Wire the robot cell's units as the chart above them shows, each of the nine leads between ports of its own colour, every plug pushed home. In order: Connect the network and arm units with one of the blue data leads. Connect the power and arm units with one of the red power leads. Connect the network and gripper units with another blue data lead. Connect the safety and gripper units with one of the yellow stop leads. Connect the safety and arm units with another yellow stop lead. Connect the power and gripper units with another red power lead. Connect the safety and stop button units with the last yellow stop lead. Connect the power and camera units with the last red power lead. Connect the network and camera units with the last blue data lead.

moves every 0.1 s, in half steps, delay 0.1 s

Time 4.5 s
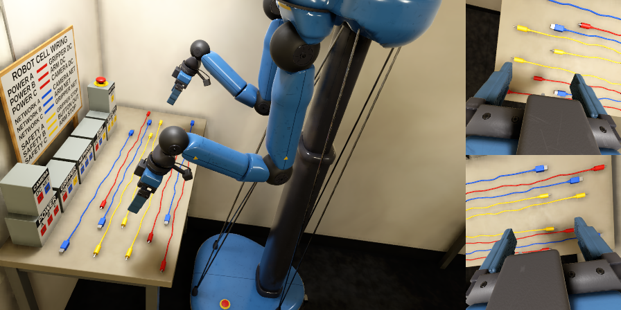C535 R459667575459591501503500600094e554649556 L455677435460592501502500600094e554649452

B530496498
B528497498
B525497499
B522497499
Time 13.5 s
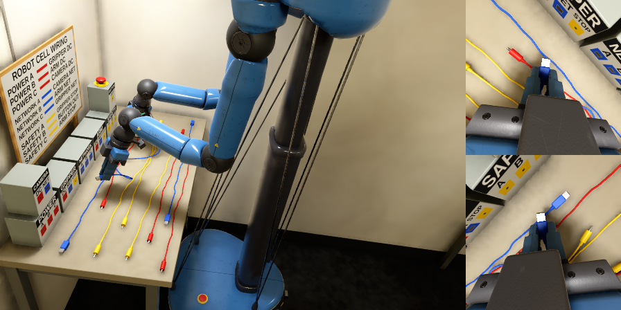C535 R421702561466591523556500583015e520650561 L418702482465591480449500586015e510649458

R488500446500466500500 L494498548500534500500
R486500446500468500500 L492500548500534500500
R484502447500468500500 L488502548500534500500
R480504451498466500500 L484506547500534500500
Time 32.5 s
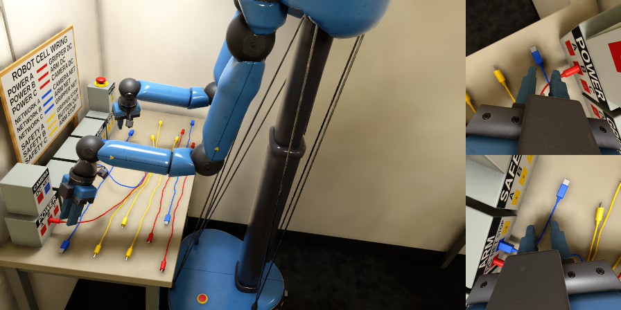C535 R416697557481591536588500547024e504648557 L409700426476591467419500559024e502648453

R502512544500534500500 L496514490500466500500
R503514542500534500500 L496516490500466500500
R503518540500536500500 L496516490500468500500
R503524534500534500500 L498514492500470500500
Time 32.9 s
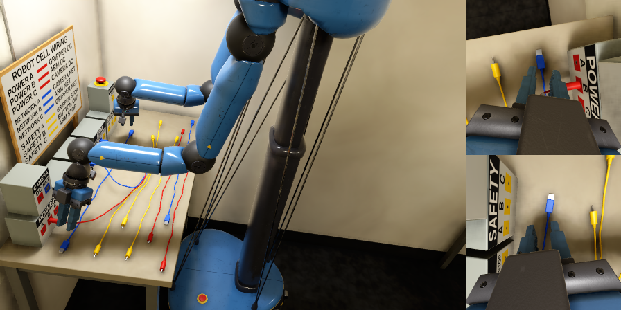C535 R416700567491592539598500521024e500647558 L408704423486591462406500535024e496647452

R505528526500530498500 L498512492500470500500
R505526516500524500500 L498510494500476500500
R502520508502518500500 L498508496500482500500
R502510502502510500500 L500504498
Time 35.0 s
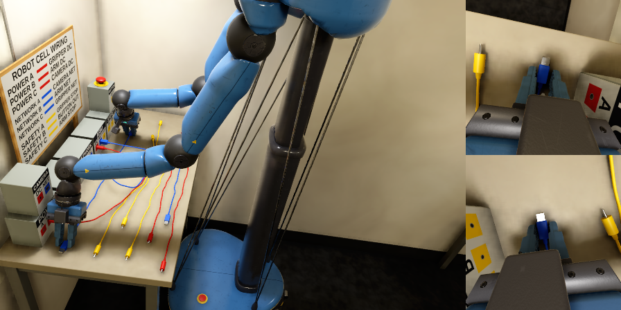C535 R418719576503591540600500492015e493645559 L407719420499592460400500503017e484643451

hold
hold
hold
R502480496500498500500 L506480504500502500500
R500458490500494500500 L512460508500506500500
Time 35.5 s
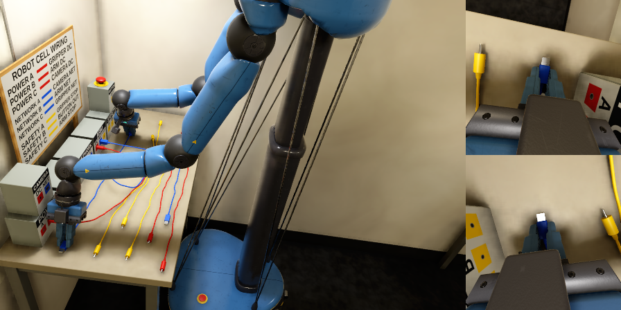C535 R418718576503591540600500492015e493645559 L407718420499592460400500504015e484643451

R499450484500482500500 L510456512500518500500
R499454480500472500500 L510462514500528500500
R499460474500468500500 L509468516500532500500
R499466466500466500500 L509470520500532500500
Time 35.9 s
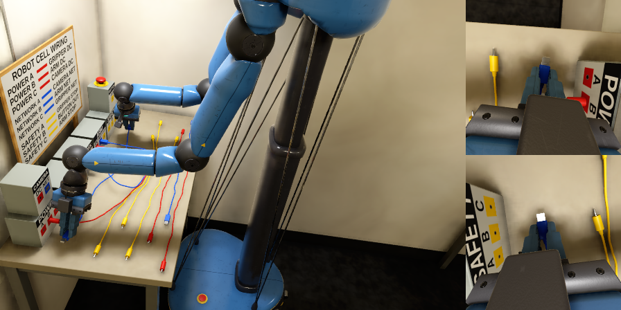C535 R417708572496592540600500508015e498646559 L409709423492592461402500520015e492646452

R497474458500466500500 L507474526500532500500
R496482454500466500500 L505480532500534500500
R498488452500466500500 L505484536500534500500
R498494450500466500500 L505486536500534500500
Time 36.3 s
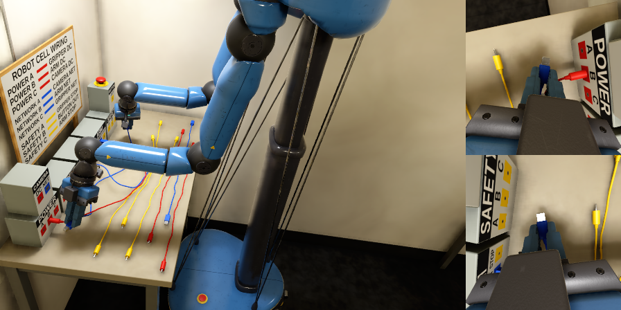C535 R417703563486591538594500535015e503647558 L411704429482592464410500544015e500648453

R498496448500466500500 L503490538500534500500
R500498448498466500500 L503494540500532500500
R498498448498466500500 L501496540500532500500
R498498448500466500500 L503498540500534500500
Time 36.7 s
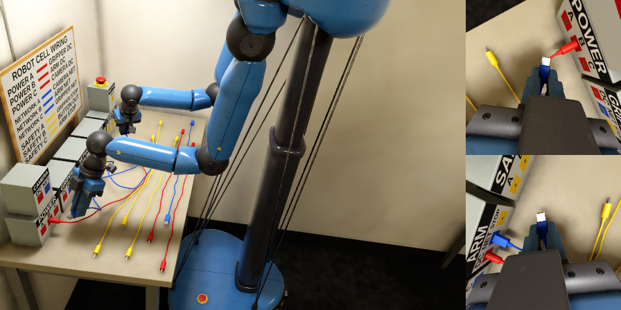C535 R416702551476592533581500558015e506648557 L412702438474591469425500566015e506649454

R498498448500466500500 L503498540500534500500
R500498448500466500500 L503498540502534500500
R500498448500466500500 L503498540502534500500
R500500448498466500500 L503498540500534500500
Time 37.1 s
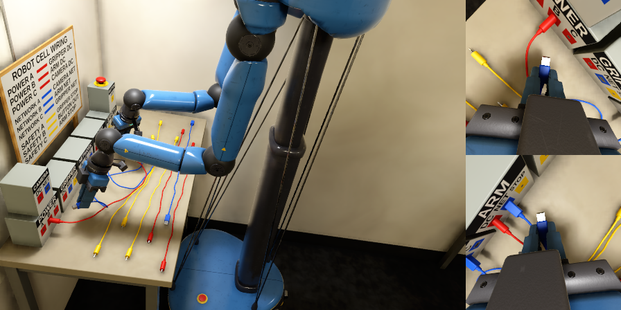C535 R416701539468591526563500578015e508648556 L412701446467592478445500583015e511649455

R500500448498466500500 L501500542500534500500
R500498448500464500500 L501500542500532500500
R498498448500464500500 L499500542500532502500
R494500446498466500500 L497502540502534500500
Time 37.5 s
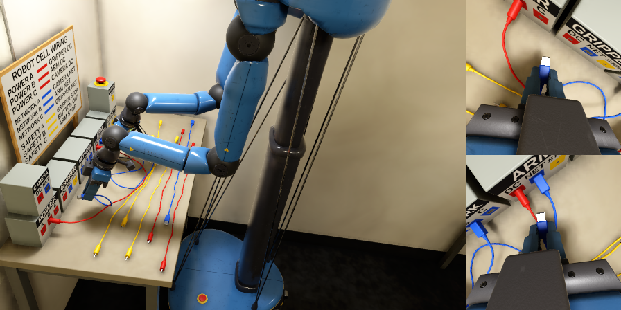C535 R416701529463591517543500590015e509648555 L413701455462592486465500594015e514650455

R492504448498466500500 L493506540502534500500
R486508450500466500500 L487510538500534500500
R475514459500468500500 L481514533500532500500
R467520471500472500500 L473518523502528500500
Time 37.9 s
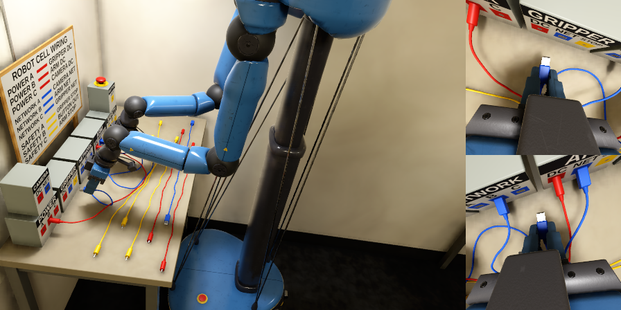C535 R413703516460591506514500599015e507648553 L411703465460591497494500600015e514650455

R463522485498484500500 L466520513502516500500
R466522495498494500500 L468520505
R480512499 L480512503
hold
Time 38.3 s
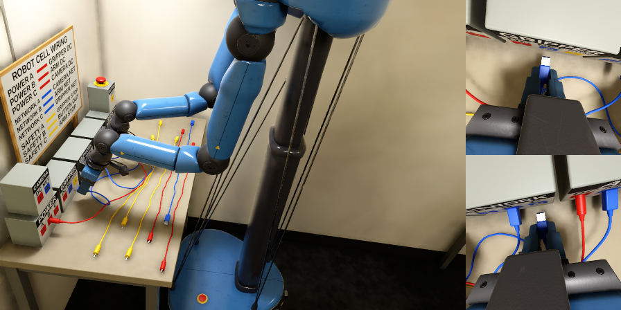C535 R406708513460592501503501600015e500646550 L404708467460592502504499600015e507649456

hold
R502498502
hold
hold
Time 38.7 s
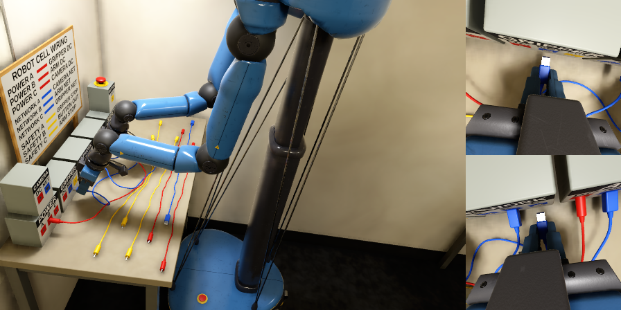C535 R406707513460591501504501600015e500646550 L404708467460591502504499600015e506649456

hold
hold
hold
R494500498 L496500500
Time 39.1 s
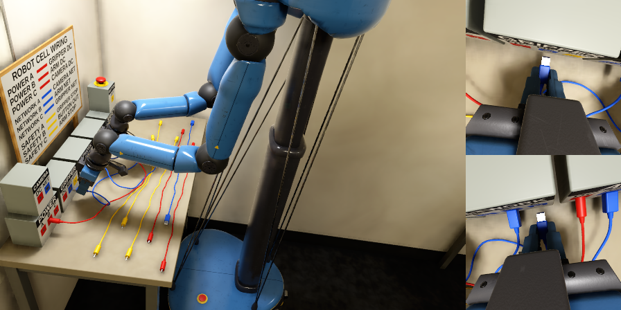C535 R406708513460591501504501600015e500646550 L404708467460592502504499600015e506649456

R488502496 L488502500
R484502499 L484502501
R482500501 L482500501
R480500501 L480500503
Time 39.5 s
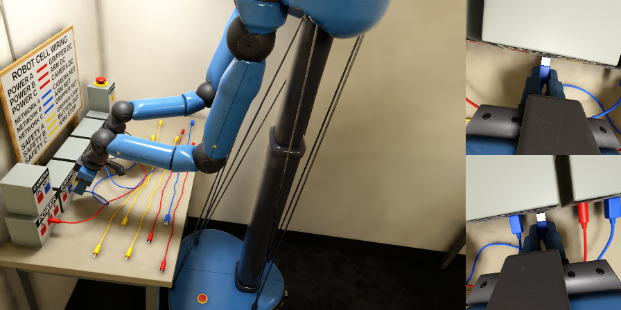C535 R403708513460591501504501600015e498645549 L401708467460592502504499600015e504649456

R478500501 L476500501498500502500
R472500501 L472500501
R470500501 L466500501
R472500501
